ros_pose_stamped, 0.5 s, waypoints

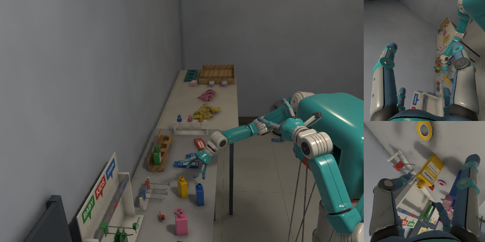R 558 -394 957, 73 11 -68, -15 99 0, 76, tips 0 -45 123, 92 0 112, 0 44 123, -90 0 114. L 347 69 1420, 3 -100 -7, -97 -1 -22, 126, tips 0 73 123, 73 0 123, 0 -73 123, -73 0 123. Base. Camera 907 1058 1956, -19 -88 -43, -97 23 -5
right_pose: {position: {x: 0.5583, y: -0.3943, z: 0.9574}, orientation: {x: -0.070, y: 0.913, z: 0.031, w: 0.402}}
right_gripper: {position: 0.0762}
right_thumb: {thumb_x: 0.0000, thumb_y: -0.0451, thumb_z: 0.1233}
right_index: {index_x: 0.0922, index_y: 0.0000, index_z: 0.1120}
right_middle: {middle_x: 0.0000, middle_y: 0.0444, middle_z: 0.1231}
right_ring: {ring_x: -0.0898, ring_y: 0.0000, ring_z: 0.1139}
left_pose: {position: {x: 0.3472, y: 0.0693, z: 1.4203}, orientation: {x: 0.463, y: -0.566, z: 0.539, w: 0.418}}
left_gripper: {position: 0.1261}
left_thumb: {thumb_x: 0.0000, thumb_y: 0.0727, thumb_z: 0.1231}
left_index: {index_x: 0.0728, index_y: 0.0000, index_z: 0.1231}
left_middle: {middle_x: 0.0000, middle_y: -0.0728, middle_z: 0.1231}
left_ring: {ring_x: -0.0728, ring_y: 0.0000, ring_z: 0.1231}
base: {forward: 0.0000, left: 0.0000, turn_left: 0.000}

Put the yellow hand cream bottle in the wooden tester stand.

right_pose: {position: {x: 0.5613, y: -0.3941, z: 0.9547}, orientation: {x: -0.070, y: 0.913, z: 0.031, w: 0.401}}
right_gripper: {position: 0.0766}
right_thumb: {thumb_x: 0.0000, thumb_y: -0.0454, thumb_z: 0.1233}
right_index: {index_x: 0.0961, index_y: 0.0000, index_z: 0.1081}
right_middle: {middle_x: 0.0000, middle_y: 0.0453, middle_z: 0.1232}
right_ring: {ring_x: -0.0941, ring_y: 0.0000, ring_z: 0.1101}
left_pose: {position: {x: 0.3471, y: 0.0691, z: 1.4202}, orientation: {x: 0.463, y: -0.566, z: 0.539, w: 0.418}}
